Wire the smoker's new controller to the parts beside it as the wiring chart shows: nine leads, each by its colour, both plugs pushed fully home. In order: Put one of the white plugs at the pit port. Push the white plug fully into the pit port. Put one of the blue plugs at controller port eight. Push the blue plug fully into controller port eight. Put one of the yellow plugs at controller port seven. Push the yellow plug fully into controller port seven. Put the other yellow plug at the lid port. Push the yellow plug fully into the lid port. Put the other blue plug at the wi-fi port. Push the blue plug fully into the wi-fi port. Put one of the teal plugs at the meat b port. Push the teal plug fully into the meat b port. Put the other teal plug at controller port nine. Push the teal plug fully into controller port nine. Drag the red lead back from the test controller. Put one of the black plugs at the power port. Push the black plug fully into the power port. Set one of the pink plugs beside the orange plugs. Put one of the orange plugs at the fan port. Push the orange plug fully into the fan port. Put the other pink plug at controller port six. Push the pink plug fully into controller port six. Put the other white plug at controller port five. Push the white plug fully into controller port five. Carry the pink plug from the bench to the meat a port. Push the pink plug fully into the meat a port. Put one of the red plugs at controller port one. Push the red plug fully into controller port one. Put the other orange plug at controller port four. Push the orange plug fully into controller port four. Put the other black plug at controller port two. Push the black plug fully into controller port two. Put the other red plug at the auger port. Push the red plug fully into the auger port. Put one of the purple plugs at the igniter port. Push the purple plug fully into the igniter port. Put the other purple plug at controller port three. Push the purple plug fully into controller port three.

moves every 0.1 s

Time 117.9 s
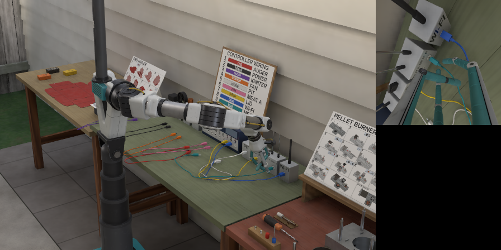C524 R593832855535591523425542449049t500554654i517510700m483510699e522728770

hold
Ri486492498m514492498
hold
hold
Ri494496499m506496499
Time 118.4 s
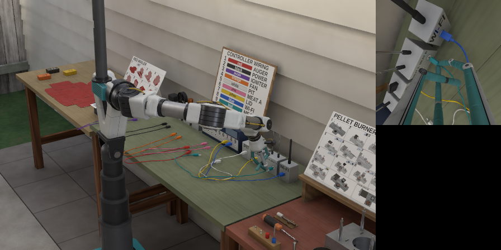C524 R593832855535591523425542449034t500554654i507504699m493504699e522728770

Ri490495498m510495498
Ri487493496m514493496
Ri483492494m518492494
Ri481492492m520492492
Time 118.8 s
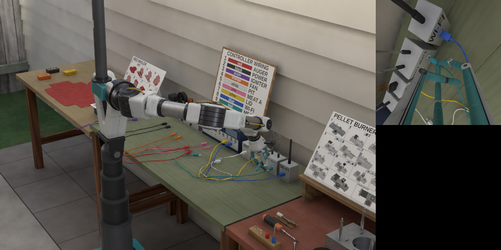C524 R592832854535591523425542449030t500554654i505501699m495501699e522728770

Ri480493490m521493490
hold
hold
R502498503
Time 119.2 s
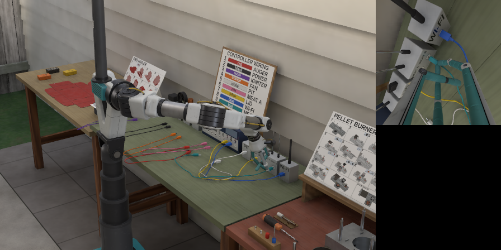C524 R592832854535591523425542449030t500554654i506500699m495500699e522728770

R504497505
R507496506
R509495508i496501499m502501499
R510495508i494500498m504499498
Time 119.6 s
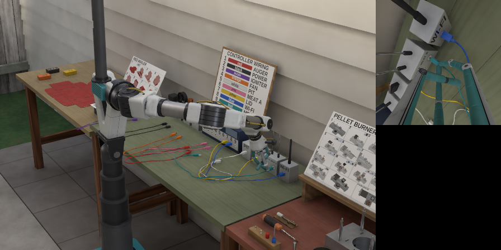C524 R594831855534591523425541449034t500554654i505506699m494506699e522728771

R510496509i492496496m506495496
Ri490489495m509488494
R506499506i488481493m512480492
Ri487474491m513474491
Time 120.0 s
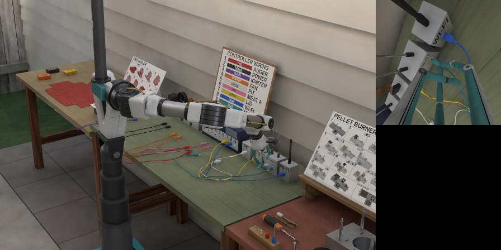C524 R594831855534591523424541449037t500554654i505508699m494509699e523728773

R505499505e502499502
R501500504
R497501501
R497500501
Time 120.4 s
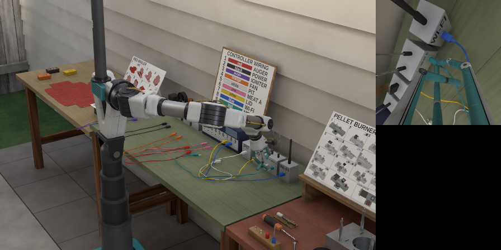C524 R593832855534591523424541449032t500554654i505497697m493497697e523728773

hold
hold
hold
Ri514508502m486508502
R502497504i515509502m485509502
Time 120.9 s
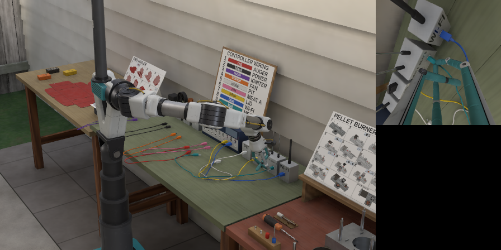C524 R593832855535591523425541449033t500554654i506495697m493495697e523728772

Ri515508502
Ri512508501m489508501
Ri500505501m500505501
Ri496504501m505504501
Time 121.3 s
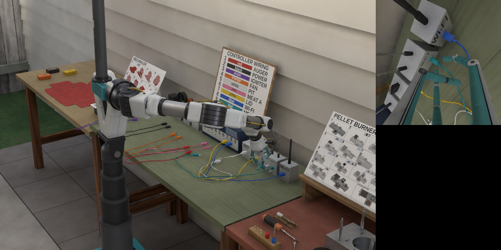C524 R594832856535591523425542449055t500554654i523507699m477507699e523728772

Ri493501500m507501500
Ri495501500m505501500
hold
hold
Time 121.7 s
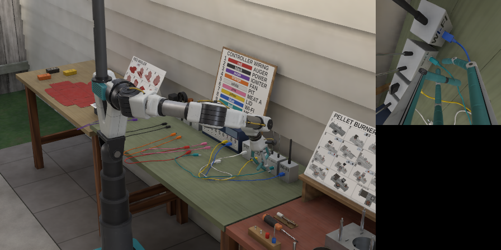C524 R594832855535591523425542449047t500554654i515509700m484509700e523728772

hold
R495490499
R491482498
R481473501500502500500
R470470507500505500500
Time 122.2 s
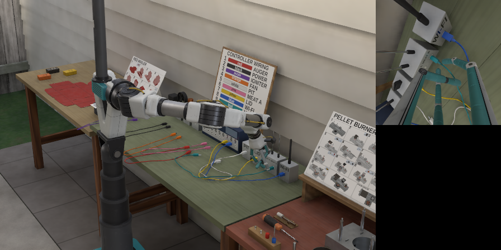C524 R592828855535591523425542450046t500554654i515509700m484509700e521727769

R457474518500508500500
R447482527500510500500e502486506
R440490534499511500500
R438495537499511500500
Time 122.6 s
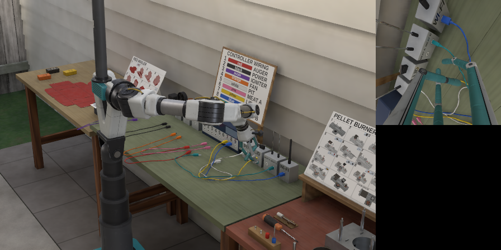C524 R578822861537590520420543457046t500554654i515509700m484509700e521722770

R437498538499511500500
R438500539500512500500e517491538
R437500539500512500500
R438500540500512500500
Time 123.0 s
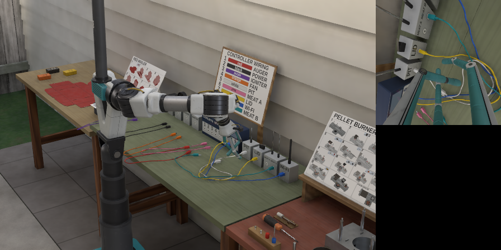C524 R559822873540590515416543467046t500554654i515509700m484509700e526719781

R437500539500512500500
R438500539500512500500e516497562
R437500539500512500500e514498567
R438500539500511500500e511500570
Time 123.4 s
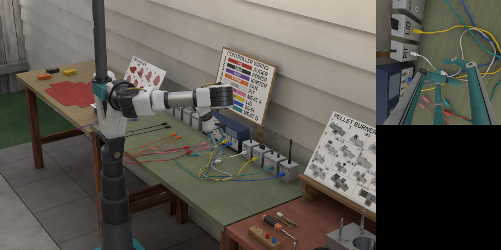C524 R540822885542590510412543478046t500554654i515509700m484509700e532718801

R438499539500511500500e507503573
R437500539500511501500e503507574
R437500539500512500500e498508578
R437502539500512500500e493511579
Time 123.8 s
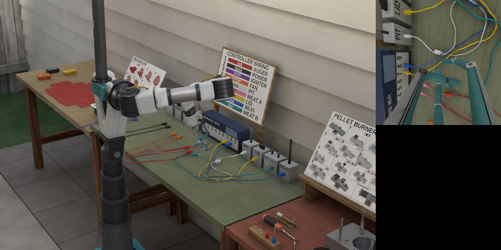C524 R521822896542591505410542489046t500554654i515509700m484509700e533719825

R439504539500512500500e488515578
R442508537500511500500
R456515530500508500500
R470522522
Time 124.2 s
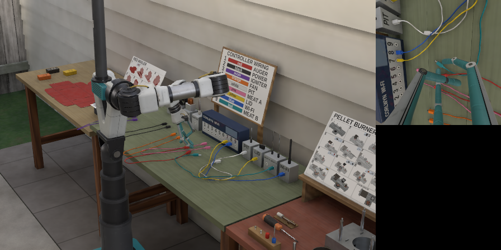C524 R504825908543590500410543499046t500554654i515509700m484509700e529724849

R487523513
R498520506
R502512502
hold
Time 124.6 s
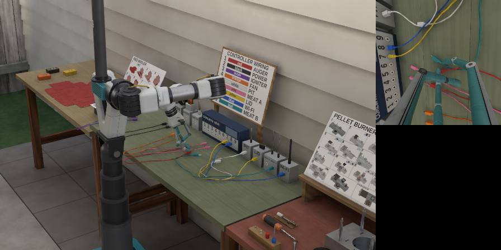C524 R501831911543590499410543501046t500554654i515509700m484509700e527729854

hold
hold
hold
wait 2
R508502502500499500500
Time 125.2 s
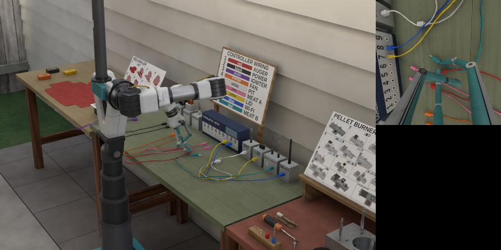C524 R501832911542591499409542501046t500554654i515509700m484509700e528730854

R516506503
R521514503501498500500
R519519502e503507491
R512519501
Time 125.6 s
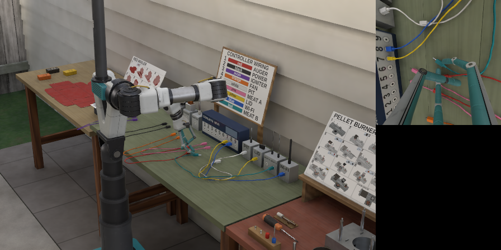C524 R507836911542591500409542500046t500554654i515509700m484509700e529731851

R505515501500499500500
R501509502
hold
hold
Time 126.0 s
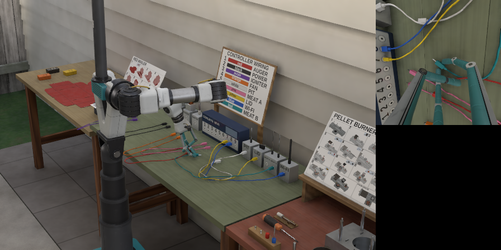C524 R509840912542591501409542499046t500554654i515509700m484509700e529733851

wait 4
R499500500
hold
hold
Ri495497501m505498501
hold
Ri496499501
